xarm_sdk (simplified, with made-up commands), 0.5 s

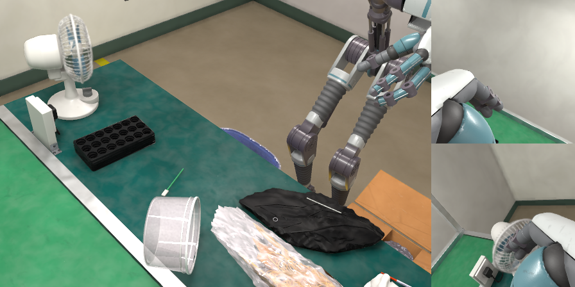R 682 -407 424, 74 32 -60, 24 -95 -20, 119, tips 21 -14 152, 30 130 154, 6 130 155. L 695 286 482, 57 -57 -60, -78 -60 -17, 116, tips 22 11 153, 30 -126 155, 6 -126 154. Camera 1494 545 961, -59 -47 -66, -67 74 6
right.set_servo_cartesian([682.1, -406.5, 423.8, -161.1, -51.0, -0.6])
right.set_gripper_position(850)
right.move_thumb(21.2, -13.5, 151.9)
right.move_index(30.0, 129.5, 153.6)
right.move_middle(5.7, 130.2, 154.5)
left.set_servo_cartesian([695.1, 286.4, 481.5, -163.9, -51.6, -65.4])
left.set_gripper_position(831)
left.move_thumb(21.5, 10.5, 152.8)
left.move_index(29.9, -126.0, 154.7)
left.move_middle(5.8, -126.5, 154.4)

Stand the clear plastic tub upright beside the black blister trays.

right.set_servo_cartesian([682.7, -406.5, 423.4, -161.1, -51.0, -0.6])
left.set_servo_cartesian([753.7, 244.0, 392.8, -174.3, -55.3, -57.1])
left.set_gripper_position(548)
left.move_thumb(21.6, -11.1, 153.2)
left.move_index(29.8, -104.7, 154.9)
left.move_middle(5.9, -105.1, 154.4)
